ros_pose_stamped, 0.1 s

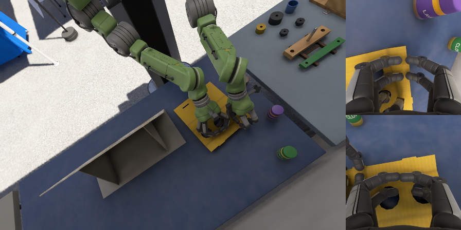R 625 -39 11, 64 -1 -77, -1 -100 1, 0, tips 18 -12 125, 18 1 122, -18 21 128, -18 -17 128. L 646 68 11, 42 -1 -91, 91 -1 42, 5, tips 19 11 131, 18 -10 129, -18 -6 127, -18 13 131. Base. Camera 755 -153 655, -43 0 -90, 49 84 -23
right_pose: {position: {x: 0.6246, y: -0.0385, z: 0.0107}, orientation: {x: 0.940, y: -0.002, z: 0.342, w: 0.004}}
right_gripper: {position: 0.0000}
right_thumb: {thumb_x: 0.0184, thumb_y: -0.0124, thumb_z: 0.1252}
right_index: {index_x: 0.0184, index_y: 0.0009, index_z: 0.1219}
right_middle: {middle_x: -0.0184, middle_y: 0.0214, middle_z: 0.1284}
right_ring: {ring_x: -0.0184, ring_y: -0.0174, ring_z: 0.1280}
left_pose: {position: {x: 0.6455, y: 0.0679, z: 0.0107}, orientation: {x: 0.694, y: 0.687, z: 0.151, w: 0.153}}
left_gripper: {position: 0.0049}
left_thumb: {thumb_x: 0.0188, thumb_y: 0.0107, thumb_z: 0.1308}
left_index: {index_x: 0.0184, index_y: -0.0102, index_z: 0.1290}
left_middle: {middle_x: -0.0184, middle_y: -0.0064, middle_z: 0.1274}
left_ring: {ring_x: -0.0184, ring_y: 0.0126, ring_z: 0.1308}
base: {forward: 0.0000, left: 0.0000, turn_left: 0.000}

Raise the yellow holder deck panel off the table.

right_pose: {position: {x: 0.6259, y: -0.0382, z: 0.0090}, orientation: {x: 0.939, y: -0.007, z: 0.343, w: 0.003}}
right_gripper: {position: 0.0098}
right_thumb: {thumb_x: 0.0184, thumb_y: -0.0195, thumb_z: 0.1287}
right_index: {index_x: 0.0184, index_y: 0.0105, index_z: 0.1278}
right_middle: {middle_x: -0.0184, middle_y: 0.0139, middle_z: 0.1270}
right_ring: {ring_x: -0.0184, ring_y: -0.0125, ring_z: 0.1265}
left_pose: {position: {x: 0.6417, y: 0.0683, z: -0.0003}, orientation: {x: 0.693, y: 0.687, z: 0.154, w: 0.153}}
left_gripper: {position: 0.0000}
left_thumb: {thumb_x: 0.0188, thumb_y: 0.0044, thumb_z: 0.1262}
left_index: {index_x: 0.0184, index_y: -0.0022, index_z: 0.1249}
left_middle: {middle_x: -0.0184, middle_y: -0.0004, middle_z: 0.1249}
left_ring: {ring_x: -0.0184, ring_y: 0.0023, ring_z: 0.1242}
base: {forward: -0.0001, left: -0.0001, turn_left: 0.000}
